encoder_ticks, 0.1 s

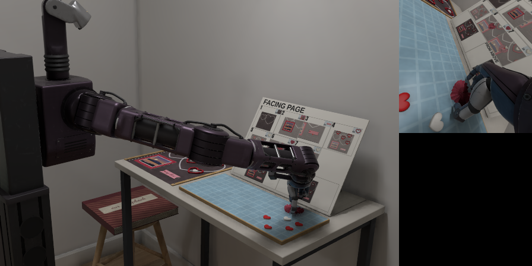R joints 69 68 -81 48 129 -60 -73, 503 -486 23, 2 1 -100, 79 61 2, 40, tips 13 3 97, 13 75 98, 5 36 62, -9 34 55, -18 33 50. Torso joints 598. Base. Camera -481 -1122 564, 67 69 -27, 72 -69 1
2829,2822,1124,2594,3515,1366,1216,40,13,3,97,13,75,98,5,36,62,-9,34,55,-18,33,50,598,0,0,2048

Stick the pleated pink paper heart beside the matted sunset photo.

2819,2819,1127,2589,3520,1370,1209,40,13,3,97,13,75,98,5,36,63,-9,34,55,-18,33,49,598,0,0,2048
